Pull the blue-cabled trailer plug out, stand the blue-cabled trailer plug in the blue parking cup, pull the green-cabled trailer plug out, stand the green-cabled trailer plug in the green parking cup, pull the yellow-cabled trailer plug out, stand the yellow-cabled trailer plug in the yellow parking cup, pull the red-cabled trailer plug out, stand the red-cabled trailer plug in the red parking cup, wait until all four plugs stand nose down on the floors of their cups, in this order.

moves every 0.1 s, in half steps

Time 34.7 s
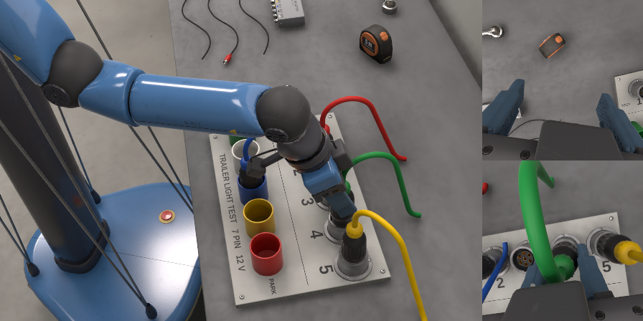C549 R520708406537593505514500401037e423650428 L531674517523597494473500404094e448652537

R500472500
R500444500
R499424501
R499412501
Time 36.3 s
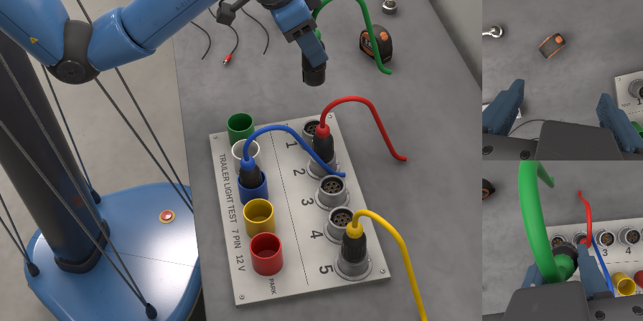C549 R512670454537593508523499403037e421652443 L531674517523597494473500404094e448652537

R453514582
R432528557
R416538524503498500500
R409544496
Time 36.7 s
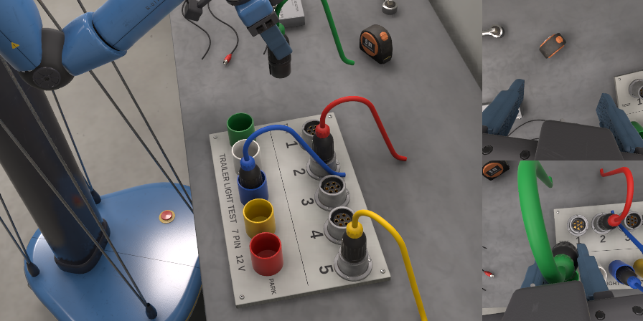C549 R497677464537593509524500403037e408657446 L532674517523597494473500404094e448652537

R409548485
R416552486
R437556492
R459560495
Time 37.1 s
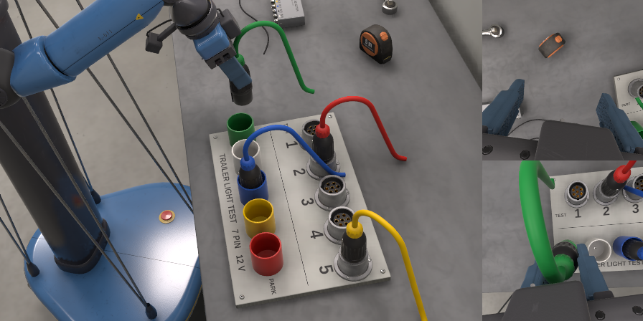C549 R480689461537593509524500403037e386661442 L531674516523597494473500404094e448652537

R480558498
R493550499
R497528500
hold
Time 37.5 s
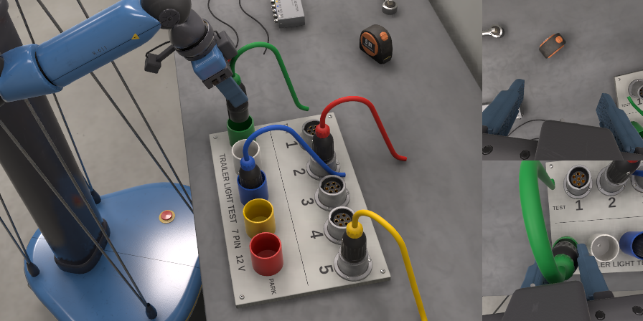C549 R479698461536593509524500403037e381661441 L532674517523597494473500404094e448652537

hold
R500498500
R500502500
R500522500
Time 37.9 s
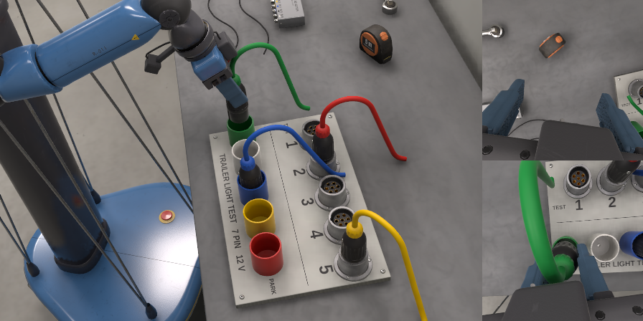C549 R479699461536593509524500403037e381661441 L531674517523597494473500404094e448652537

R499544499
R499554499
R499552499
R499542499
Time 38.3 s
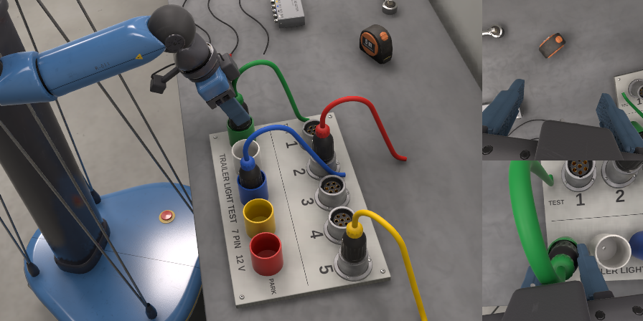C549 R479710461537593509524500403037e379661441 L531674517523597494473500404094e448652537

R499530501
R499516501
R500508500
hold
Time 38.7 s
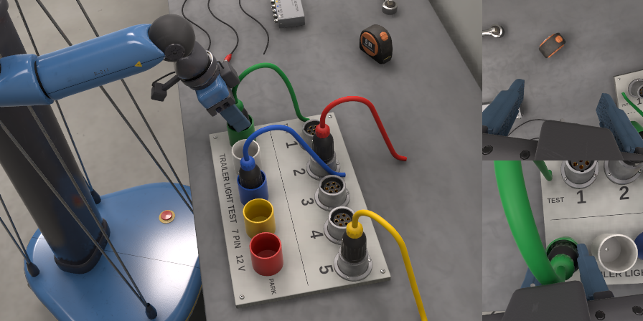C549 R478713461537592510524500403037e378660441 L531674517523597494473500404094e448652537

hold
R500500500499500501514
R500500500499500501513
hold
hold
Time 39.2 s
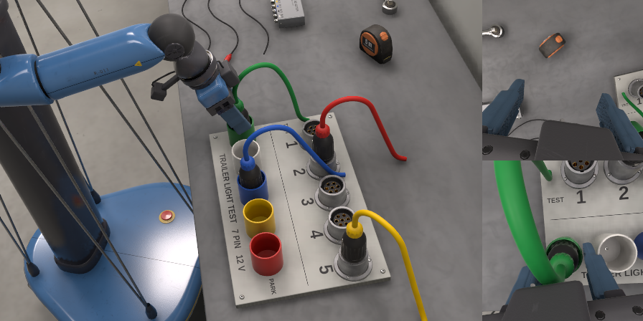C549 R478713461537592509524500403051e378660441 L531674517523597494473500404094e448652537

hold
hold
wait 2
R491476498
R478446494
